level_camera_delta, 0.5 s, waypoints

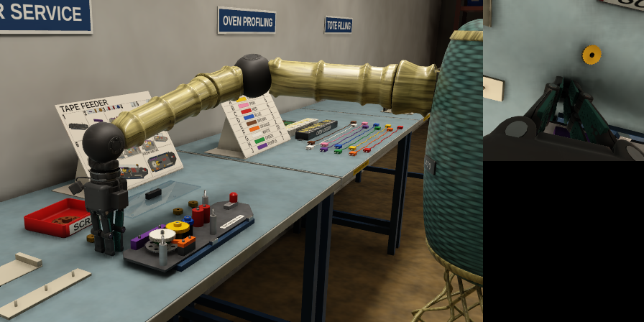R -286 469 1038, 0 100 0, 49 0 87, 13. Base. Camera 488, 0 25 97, 100 -2 0

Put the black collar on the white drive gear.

R503453499500500500490 B500500500
